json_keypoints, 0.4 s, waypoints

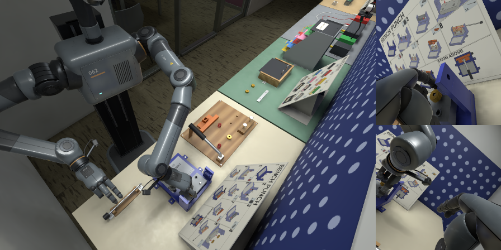R 480 -246 138, 49 8 -87, 86 13 49, 96, tips 17 -13 122, 29 106 123, 6 107 125, -13 40 67. L 639 -13 55, 13 12 -98, -76 -62 -18, 50, tips 17 -4 123, 28 -96 124, 6 -44 75, -13 -40 66. Base. Camera 821 -184 874, -44 40 -80, 64 77 4
{"right": {"points": [421.4, -254.8, 242.6, 430.0, -253.0, 109.6, 529.8, -238.3, 166.8], "thumb": [16.8, -13.0, 121.8], "index": [29.1, 106.0, 123.5], "middle": [5.6, 107.0, 124.6], "ring": [-13.1, 40.0, 66.9]}, "left": {"points": [623.2, -27.1, 173.4, 612.6, -34.8, 49.1, 665.8, 8.5, 61.5], "thumb": [16.9, -3.7, 123.2], "index": [28.1, -95.9, 124.0], "middle": [5.6, -43.9, 74.9], "ring": [-13.1, -40.2, 66.5]}, "base": [0.0, 0.0, 0.000]}

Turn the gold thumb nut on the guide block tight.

{"right": {"points": [421.1, -253.6, 243.6, 430.0, -251.8, 110.6, 529.7, -237.2, 168.1], "thumb": [16.8, -12.7, 121.9], "index": [29.1, 105.9, 123.5], "ring": [-13.0, 40.1, 67.2]}, "left": {"points": [606.1, -40.5, 173.9, 597.3, -47.1, 50.0, 647.8, -7.0, 61.6], "thumb": [17.0, -3.7, 123.2], "index": [27.1, -86.9, 125.0], "middle": [5.6, -43.9, 75.1], "ring": [-13.1, -40.2, 66.6]}, "base": [-0.1, 0.0, -0.002]}
